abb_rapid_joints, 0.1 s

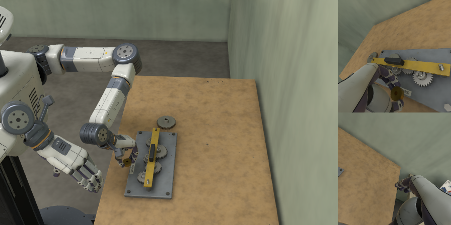R joints 104 69 -62 120 -94 100 -132, 455 -298 358, 0 0 -100, 100 0 0, 96, tips 15 -12 123, 21 106 124, 4 106 125, -13 107 122, -28 104 102. L joints 96 8 -107 107 75 -106 154, 457 29 73, 0 0 -100, -55 -84 0, 25, tips 14 -24 124, 24 -64 126, 6 -65 125, -10 -41 57, -21 -41 51. Torso joints 694. Camera 840 -865 1105, -19 74 -64, 97 23 -1
T_ROB_R: MoveAbsJ [103.8,68.9,-61.8,119.6,-94.0,99.6,-131.7], vmax, fine, tool0;
T_ROB_R: g_MoveTo 96.0;
T_ROB_R: Set_thumb [15.0,-12.0,123.1];
T_ROB_R: Set_index [21.1,105.7,124.2];
T_ROB_R: Set_middle [4.0,106.3,125.3];
T_ROB_R: Set_ring [-12.5,106.7,121.6];
T_ROB_R: Set_little [-28.1,104.4,102.2];
T_ROB_L: MoveAbsJ [95.8,8.4,-107.1,107.0,75.1,-106.3,154.4], vmax, fine, tool0;
T_ROB_L: g_MoveTo 24.8;
T_ROB_L: Set_thumb [14.3,-24.5,124.1];
T_ROB_L: Set_index [24.1,-63.6,125.7];
T_ROB_L: Set_middle [6.4,-65.1,125.3];
T_ROB_L: Set_ring [-10.0,-41.2,56.6];
T_ROB_L: Set_little [-21.4,-41.2,51.2];
Set_torso [693.6];

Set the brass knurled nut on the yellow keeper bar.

T_ROB_R: MoveAbsJ [103.8,69.1,-61.8,119.7,-94.0,99.5,-131.7], vmax, fine, tool0;
T_ROB_L: MoveAbsJ [98.1,2.2,-106.4,92.0,81.5,-107.0,153.1], vmax, fine, tool0;
T_ROB_L: g_MoveTo 10.3;
T_ROB_L: Set_thumb [16.3,-38.8,121.0];
T_ROB_L: Set_index [22.8,-55.7,123.5];
T_ROB_L: Set_middle [6.1,-59.0,123.2];
T_ROB_L: Set_ring [-10.4,-42.1,56.1];
T_ROB_L: Set_little [-21.1,-41.7,51.3];
